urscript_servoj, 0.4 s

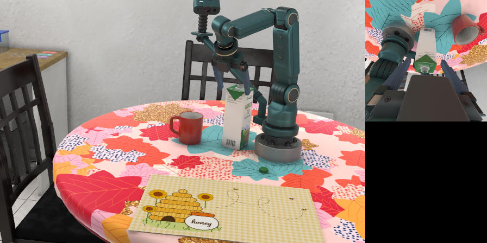R joints 6 3 102 -13 101 -25, 118 -103 207, -47 -17 -87, 34 -94 0, 80. Camera 1133 880 586, -60 -72 -33, -78 62 5
servoj([0.1082, 0.0604, 1.7852, -0.2240, 1.7665, -0.4443])
rq_move(0)

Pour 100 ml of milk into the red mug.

servoj([0.1951, -0.0217, 2.1370, -0.2557, 1.4864, -0.4503])
